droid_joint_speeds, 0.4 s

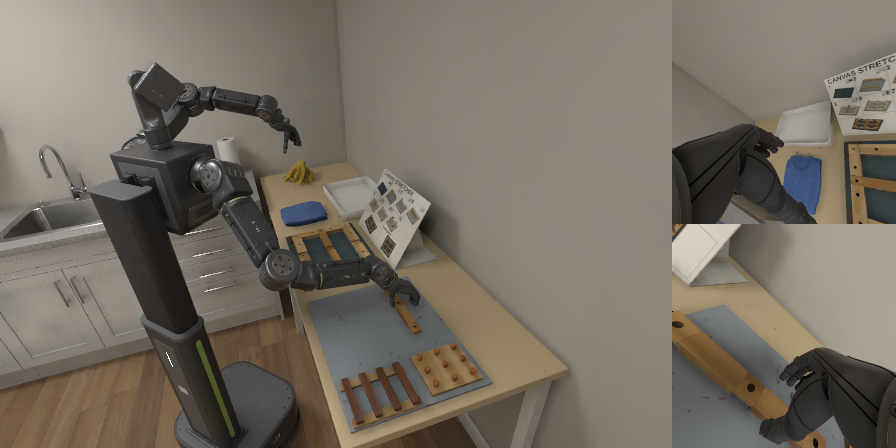R joints -26 42 31 74 43 -40 12, 295 -663 873, 0 0 -100, 73 -68 0, 51, tips 13 8 105, 18 71 106, 4 71 105, -10 71 102, -23 73 92. L joints 123 1 -111 82 88 -69 82, 551 -91 1277, 0 0 -100, -100 0 0, 81, tips 13 10 103, 18 -89 104, 3 -90 105, -11 -90 102, -24 -88 86. Torso joints 884. Base. Camera -558 -986 1682, 74 48 -48, 50 -86 -8

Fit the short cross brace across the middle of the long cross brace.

[0.06, -0.02, -0.04, -0.07, -0.03, 0.04, 0.00, 0.46, 0.000, 0.014, 0.000, 0.000, -0.012, 0.000, 0.000, -0.015, 0.000, 0.000, -0.012, 0.000, 0.002, -0.013, 0.000, 0.00, 0.00, 0.00, 0.00, 0.00, 0.00, 0.00, 0.00, 0.000, 0.000, 0.000, 0.000, 0.000, 0.000, 0.000, 0.000, 0.000, 0.000, 0.000, 0.000, 0.000, 0.000, 0.000, 0.000, 0.000, 0.000, 0.000]
